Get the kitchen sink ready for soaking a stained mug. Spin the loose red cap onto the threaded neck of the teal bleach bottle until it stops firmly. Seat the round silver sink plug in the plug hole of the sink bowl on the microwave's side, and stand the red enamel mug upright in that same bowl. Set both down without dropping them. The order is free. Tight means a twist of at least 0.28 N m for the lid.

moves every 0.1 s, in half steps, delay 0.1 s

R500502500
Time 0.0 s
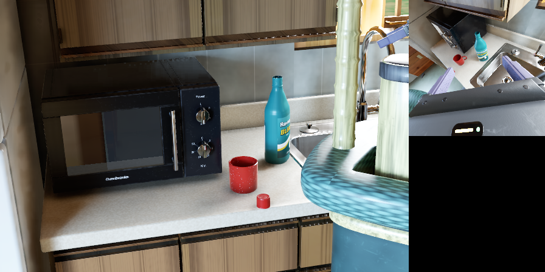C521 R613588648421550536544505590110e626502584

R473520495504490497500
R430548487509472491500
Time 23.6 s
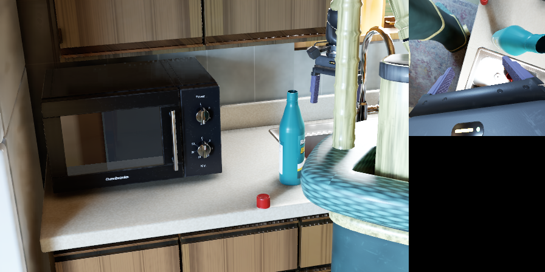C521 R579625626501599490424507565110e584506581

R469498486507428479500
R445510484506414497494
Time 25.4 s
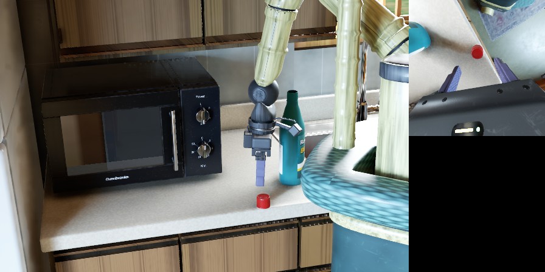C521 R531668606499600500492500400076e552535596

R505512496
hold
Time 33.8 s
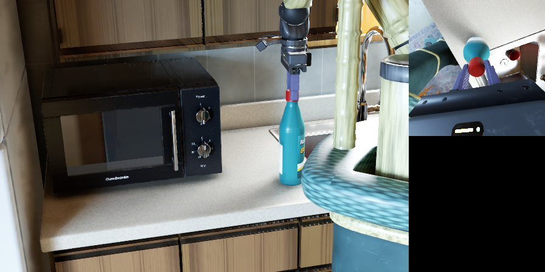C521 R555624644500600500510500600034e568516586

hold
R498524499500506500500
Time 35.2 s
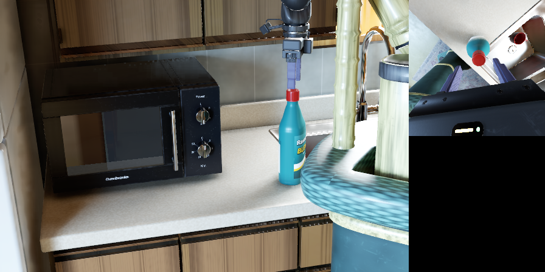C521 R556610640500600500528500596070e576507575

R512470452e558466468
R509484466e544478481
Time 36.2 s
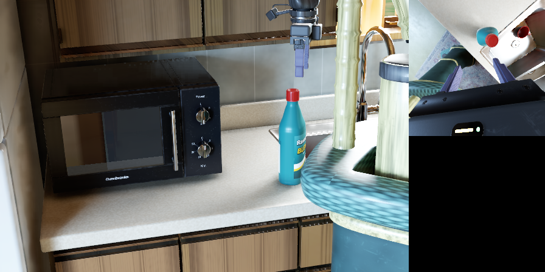C521 R559603630500600500528500596070e586502569

hold
hold
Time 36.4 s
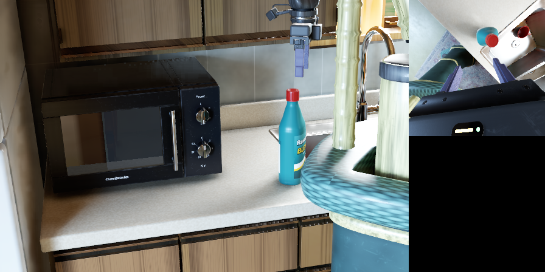C521 R559603630500600500528500596070e586502569

hold
hold
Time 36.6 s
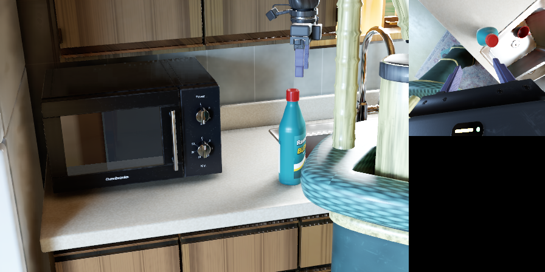C521 R559603630500600500528500596070e586502569

hold
hold
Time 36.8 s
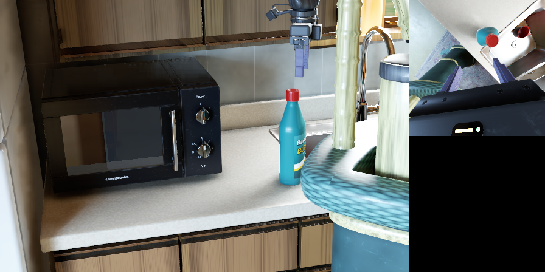C521 R559603630500600500528500596070e586502569

hold
hold
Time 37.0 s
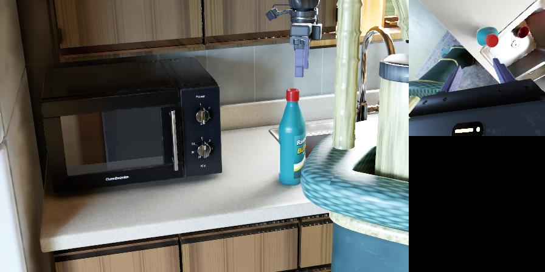C521 R559603630500600500528500596070e586502569

hold
hold
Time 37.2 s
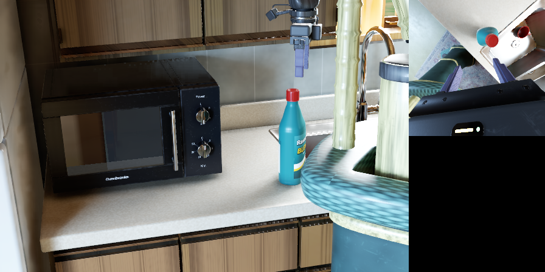C521 R559603630500600500528500596070e586502569

done
